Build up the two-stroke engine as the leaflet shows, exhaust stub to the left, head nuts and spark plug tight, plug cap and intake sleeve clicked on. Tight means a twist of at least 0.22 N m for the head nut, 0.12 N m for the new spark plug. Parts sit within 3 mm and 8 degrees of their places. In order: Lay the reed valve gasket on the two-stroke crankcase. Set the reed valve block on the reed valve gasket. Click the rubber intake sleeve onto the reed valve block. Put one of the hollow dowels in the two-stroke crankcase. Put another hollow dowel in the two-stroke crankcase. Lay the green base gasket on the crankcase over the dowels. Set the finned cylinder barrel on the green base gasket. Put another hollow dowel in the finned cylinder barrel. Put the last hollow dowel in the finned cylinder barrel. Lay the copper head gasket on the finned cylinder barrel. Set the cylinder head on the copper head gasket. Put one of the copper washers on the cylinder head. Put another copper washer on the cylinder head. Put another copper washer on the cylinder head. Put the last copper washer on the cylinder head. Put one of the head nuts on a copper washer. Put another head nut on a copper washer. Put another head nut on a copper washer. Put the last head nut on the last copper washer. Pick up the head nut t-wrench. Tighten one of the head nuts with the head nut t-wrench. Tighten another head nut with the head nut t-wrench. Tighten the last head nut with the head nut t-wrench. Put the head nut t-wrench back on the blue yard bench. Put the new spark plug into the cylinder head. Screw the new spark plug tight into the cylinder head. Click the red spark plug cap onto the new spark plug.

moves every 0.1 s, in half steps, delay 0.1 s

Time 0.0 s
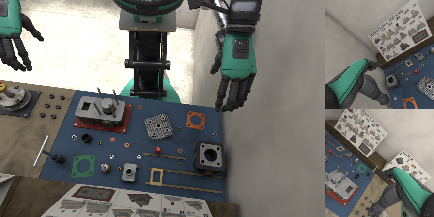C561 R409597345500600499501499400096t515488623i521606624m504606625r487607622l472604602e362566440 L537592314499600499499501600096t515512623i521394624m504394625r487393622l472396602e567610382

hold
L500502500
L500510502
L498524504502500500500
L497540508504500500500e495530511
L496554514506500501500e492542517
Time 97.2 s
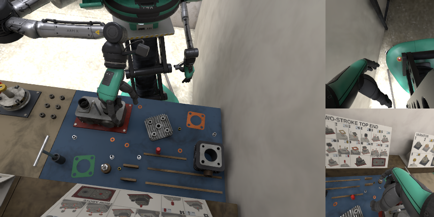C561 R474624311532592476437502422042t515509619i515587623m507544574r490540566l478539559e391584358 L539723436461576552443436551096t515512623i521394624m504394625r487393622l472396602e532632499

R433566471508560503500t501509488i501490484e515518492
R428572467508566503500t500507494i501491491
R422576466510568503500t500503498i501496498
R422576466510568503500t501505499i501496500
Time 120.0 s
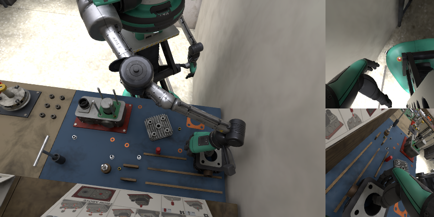C561 R544671292525597496404526514036t515521625i521572625m504572625r488572622l472574609e485603331 L543723442445576535429436528096t515512623i521394624m504394625r487393622l472396602e516632499

Rt500505500i500495500m500495500r500495500l500495500
Rt500504500i500495500m500499500r500495500l500495500
Rt500505500i500501500r500494500l500495500
Rt500507498i500496499m500497499r500498499l500496500
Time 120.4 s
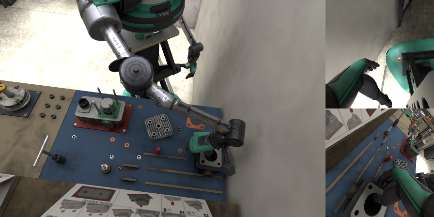C561 R544670292525597496404526514029t515525625i521568626m504569626r488568622l472568609e485603331 L543723442445576535429436528096t515512623i521394624m504394625r487393622l472396602e516632499

Rt502522493i500488497m500492498r500496499
Rt504534485i499480493m500489496r500493498
Rt504537484i499479493m500488496r500493498
Rt504537484i499478493m500488496l500499500
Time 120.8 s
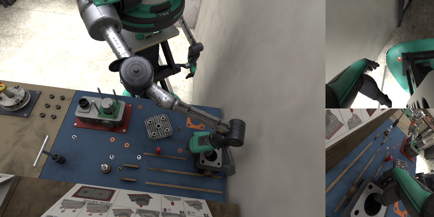C561 R544671291525597496404525513024t515528624i521567625m504568625r487567622l472565609e485603331 L543723442445576535429436528096t515512623i521394624m504394625r487393622l472396602e516632499

R502498500500500498500
hold
hold
R502494500
R502490502
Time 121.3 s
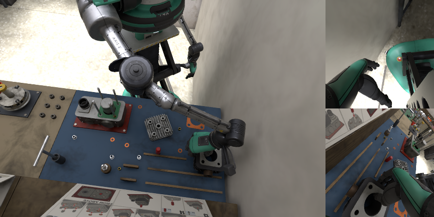C561 R544670292525597497404526513024t515528624i521567626m504568625r487567622l472564609e485603331 L543723442445576535429436528096t515512623i521394624m504394625r487393622l472396602e516632499

R500480502500498498500
R498468502498492498500e482482484
R494452501498486498500
R492440503500480498500
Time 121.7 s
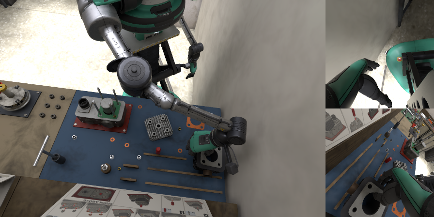C561 R544666292525597498404525507024t517528625i521568626m503567625r487565621l472564609e482601328 L543723442445576535429436528096t515512623i521394624m504394625r487393622l472396602e516632499

R483434506500474496500
R475442507500468496500t501537483i500478492
R469452508498464498500
R466458512500462498500
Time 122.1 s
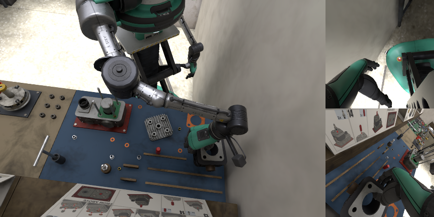C561 R539656293525597503404525486025t517528625i522567626m503567625r487565621l472564609e473597323 L543723442445576535429436528096t515512623i521394624m504394625r487393622l472396602e516632499

R466458514500462496500
R466456512500462496500
R466456512500462498500t500537482e446476483
R466458512500462498500e445466485
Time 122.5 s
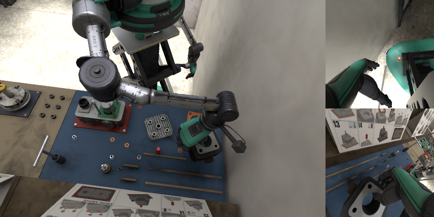C561 R532648296523597510412525459025t517528625i522567625m504567625r487565621l472564609e461593319 L543723442445576535429436528096t515512623i521394624m504394625r487393622l472396602e516632499

R466458512502462496500e445458487
R464458512502460496500e445466491
R464458512502460498500e444476495
R466458512502462498500e448480497
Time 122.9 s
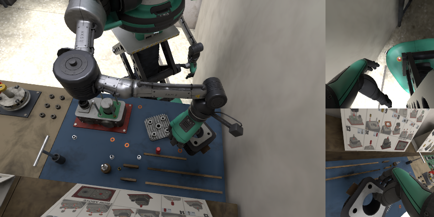C561 R525641298519597516428525436025t516527624i522567625m504567625r487565621l472564609e450587317 L543723442445576535429436528096t515512623i521394624m504394625r487393622l472396602e516632499

R468456512502462496500t500537483m501489496e443480501
R468458514502462496500e445482503
R466456512502462498500e445482505
R466458512502462498500e449486506
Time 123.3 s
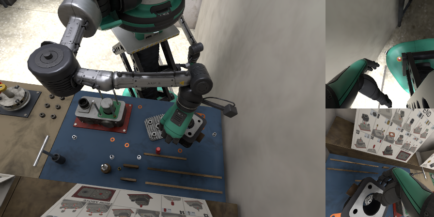C561 R518634301513597521449525418025t516527624i522567625m504567625r487566621l472564609e439583318 L543723442445576535429436528096t515512623i521394624m504394625r487393622l472396602e516632499

R466458512502462498500e444486509
R468458512502462498500e444484511
R468456512502462498500
R468458514504462499500
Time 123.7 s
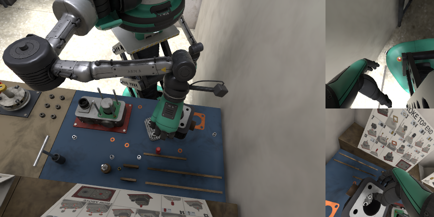C561 R510627304507597523474524407025t516527624i522567625m504567625r487566621l472564609e428580320 L543723442445576535429436528096t515512623i521394624m504394625r487393622l472396602e516632499

R466458514504462499500
R468458512502462498500
R468460512502462500500
R470462512504464500500
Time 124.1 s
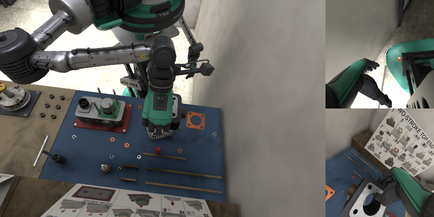C561 R503619306500597524501524403025t516527624i522567625m504567625r487566621l472564609e418579323 L543723442445576535429436528096t515512623i521394624m504394625r487393622l472396602e516632499

R476466511504470499500
R481470508504476499500
R487476506504484500500
R491482505502490500500
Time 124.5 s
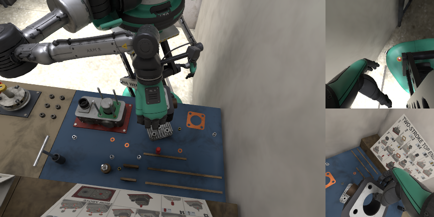C561 R499615308496597524519524405025t515527624i522567625m504567625r487566622l472564609e412579326 L543723442445576535429436528096t515512623i521394624m504394625r487393622l472396602e516632499

R496488503502494500500
R498490502504498500500
R500492500
hold
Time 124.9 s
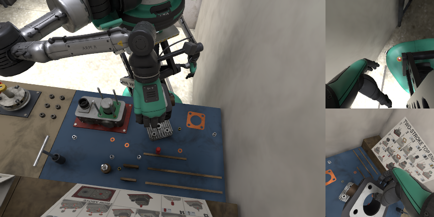C561 R498614308495597524522524405025t515527624i522567625m504567625r487566622l472564609e411579327 L543723442445576535429436528096t515512623i521394624m504394625r487393622l472396602e516632499

R500492500506500501500
R500492502
hold
Rt500537483i498478492r501495499
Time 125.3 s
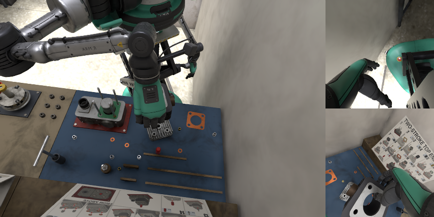C561 R498614308495597525522526406025t515528624i521567625m504567625r488566622l472564609e411579327 L543723442445576535429436528096t515512623i521394624m504394625r487393622l472396602e516632499

hold
hold
R500490502
R500490504
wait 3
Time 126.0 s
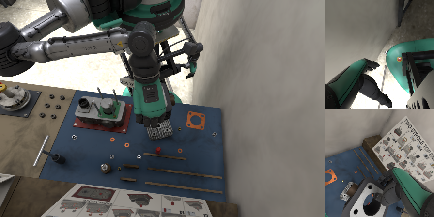C561 R498614308495597525522526406025t515528624i521567625m504567625r488566622l472564609e411579327 L543723442445576535429436528096t515512623i521394624m504394625r487393622l472396602e516632499

B498500496
B494500484
B488500467
B483500452
B479501440
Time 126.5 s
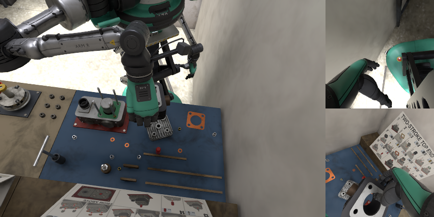C561 R489614310497597526515526405025t515528624i520567625m504567625r488566622l472564609e400579338 L542723441448576539431435533096t515512623i521394624m504394625r487393622l472396602e520632501

B476501434
B476501434
B479501440
B483501450
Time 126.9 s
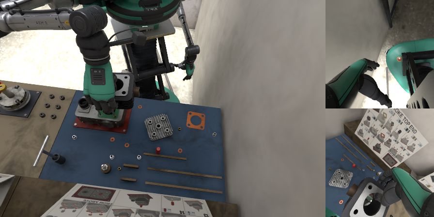C561 R461614322502597525497525403025t515528624i520567625m504567625r488566622l472564609e380579365 L539723440456576548438436546096t515512623i521394624m504394625r487393622l472396602e528632502

B487500464
B493499482
hold
R502494496504500500500
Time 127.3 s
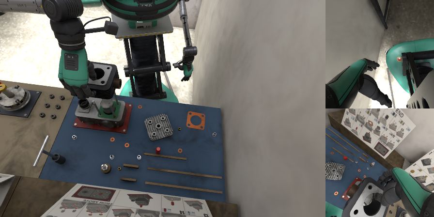C561 R450614329504597525489525404025t515528624i520567625m504567625r488566622l472564609e374579375 L537723439461576552443436551096t515512623i521394624m504394625r487393622l472396602e531632502

hold
hold
hold
hold
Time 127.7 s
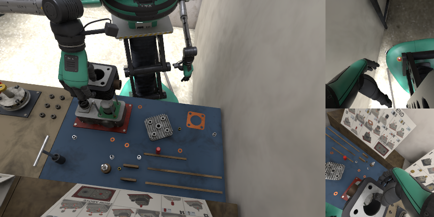C561 R450614328504597525489526404025t515528624i520567625m504567625r488566622l472564609e374579375 L537723439460576552443436551096t515512623i521394624m504394625r487393622l472396602e531632502

hold
hold
R502480500
R500468502
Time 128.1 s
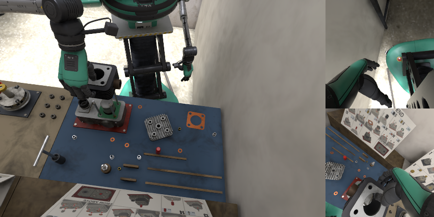C561 R450614328504597526489526404025t515528624i520567625m504567625r488566622l472564609e374578374 L537723439460576552443436551096t515512623i521394624m504394625r487393622l472396602e531632502

R500464500
R500472498506498499500
R502488496
R502504496508498501500
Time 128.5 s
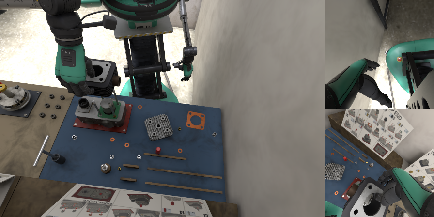C561 R450609328504596527490527404025t515528624i520567625m504567625r488566622l472564609e375577374 L537723439460576552443436551096t515512623i521394624m504394625r487393622l472396602e531632502

R500516496
R500522496506498499500
R500528498506498499500
R502530498
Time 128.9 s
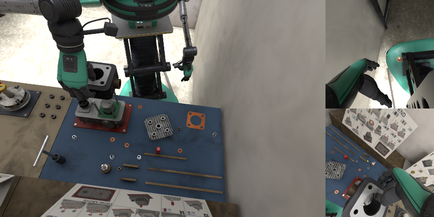C561 R450615327503596529491530405025t515528624i520567625m504567625r488566622l472564609e375579373 L537723439460576552443436551096t515512623i521394624m504394625r487393622l472396602e531632502

R502524498
R502516500
R500504502
hold
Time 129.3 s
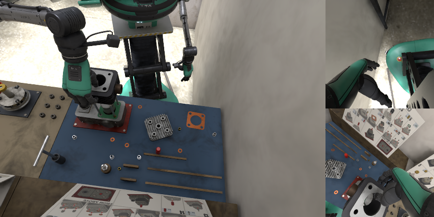C561 R450621327503595530491530405025t515528624i520567625m504567625r488566622l472564609e375581374 L537723439460576552443436551096t515512623i521394624m504394625r487393622l472396602e531632502

hold
hold
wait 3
Ri500479493r501494498
hold
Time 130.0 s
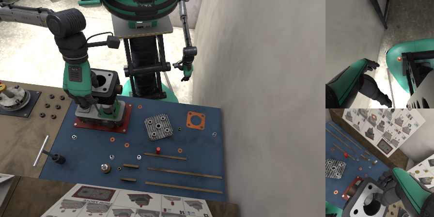C561 R450621327503595530491530405025t515528624i521567625m504567625r488566622l472564609e375581374 L537723439460576552443436551096t515512623i521394624m504394625r487393622l472396602e531632502

hold
hold
R498494502
R498498502504500500500
R498502502
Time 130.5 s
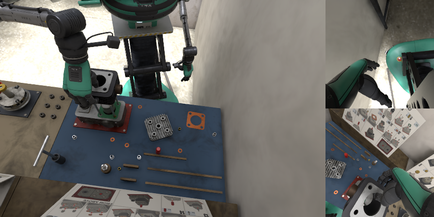C561 R450621327503595530491530405025t515528624i522567625m504567625r488566622l472564609e375581374 L537723439460576552443436551096t515512623i521394624m504394625r487393622l472396602e531632502

R498502502506500499500
R498502502
R498504502504502500500
R498504502
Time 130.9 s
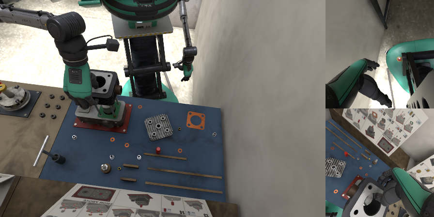C561 R450624327503595531491531405025t515528624i522567625m504568625r488566622l472564609e374582374 L537723439460576552443436551096t515512623i521394624m504394625r487393622l472396602e531632502

R500504500
R500502500
R500502500
R500504502
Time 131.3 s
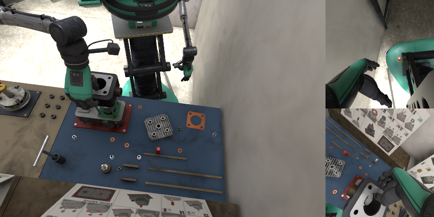C561 R449626327503595531490531405025t515528624i522567625m504568625r488566622l472564609e374582374 L537723439460576552443436551096t515512623i521394624m504394625r487393622l472396602e531632502

R500504502
R502504502
R502504500
R500504502
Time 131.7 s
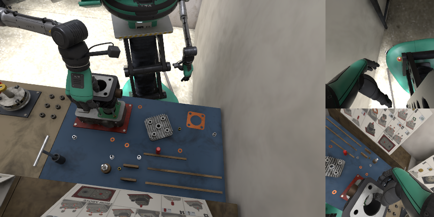C561 R449629327503595531490531405025t515528624i522567625m504568625r488566622l472564609e374583374 L537723439460576552443436551096t515512623i521394624m504394625r487393622l472396602e531632502

R500502500
R500502500
R502502500
R500504502
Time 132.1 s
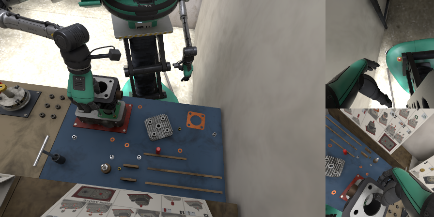C561 R449631327502595531490531405025t515528624i522567625m504568625r488566622l472564609e374584375 L537723439460576552443436551096t515512623i521394624m504394625r487393622l472396602e531632502

R500504502
R500504502
R500502500
R500504500
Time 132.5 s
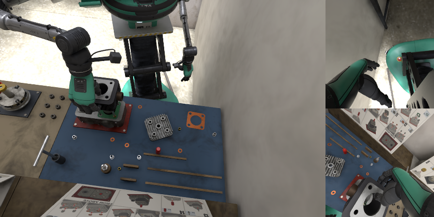C561 R449634327502595531490531405025t515528624i522567625m504568625r488566622l472564609e374585375 L537723439460576552443436551096t515512623i521394624m504394625r487393622l472396602e531632502

R502504500t502537483r500494498
R502504502
R500502502
R500504502
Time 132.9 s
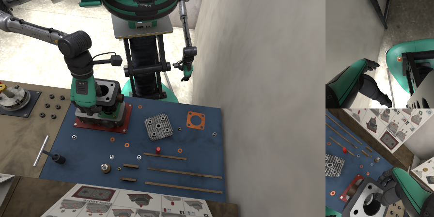C561 R449636327503595531490531405025t515528624i522567625m504567625r488566621l472564609e374585375 L537723439460576552443436551096t515512623i521394624m504394625r487393622l472396602e531632502

R500504500e496496501
R500504500e498496500
R500502500e500498500
R502502502
